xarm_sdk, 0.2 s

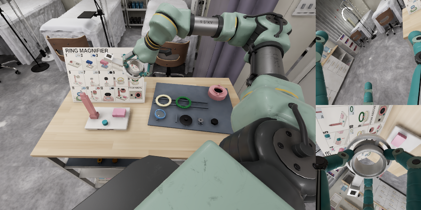R 533 -311 1084, 58 15 -80, -55 79 -25, 58, tips 0 -36 146, 32 19 146, -33 19 146. L 258 474 1121, 96 -27 -10, -28 -94 -19, 142, tips 0 82 147, 71 -41 147, -71 -41 147. Base. Head -40 49. Camera 81 -51 1421, 50 -42 -75, -64 -77 0
right.set_servo_cartesian([532.6, -310.6, 1084.4, -162.7, 32.6, -135.7])
right.set_gripper_position(350)
right.move_thumb(0.0, -36.4, 145.9)
right.move_index(32.4, 19.2, 146.3)
right.move_middle(-32.5, 18.8, 146.4)
left.set_servo_cartesian([258.3, 474.4, 1121.3, -116.8, -77.8, -79.5])
left.set_gripper_position(850)
left.move_thumb(0.0, 82.0, 146.6)
left.move_index(71.1, -41.0, 146.5)
left.move_middle(-71.1, -41.0, 146.5)
base.move(0.0, 0.0, 0.0)
head.move(-40.0, 48.8)

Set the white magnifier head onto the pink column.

right.set_servo_cartesian([542.6, -243.9, 1091.2, -173.6, 18.6, -138.4])
right.set_gripper_position(262)
right.move_thumb(0.0, -11.6, 136.9)
right.move_index(-0.3, 1.7, 130.3)
right.move_middle(0.0, 0.1, 130.0)
left.set_servo_cartesian([259.0, 474.9, 1121.1, -116.6, -77.8, -79.7])
base.move(-0.1, 0.0, 0.0)
